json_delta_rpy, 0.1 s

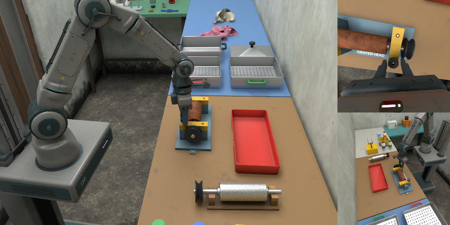R 466 246 958, 1 0 -100, 33 -94 0, 39. Camera 646 -730 1647, -20 81 -55, 98 20 -5

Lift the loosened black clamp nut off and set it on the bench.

{"arm": {"position": {"x": -0.1, "y": 0.0, "z": 0.0}, "rotation": {"roll": 0.3, "pitch": -0.2, "yaw": -11.9}}}
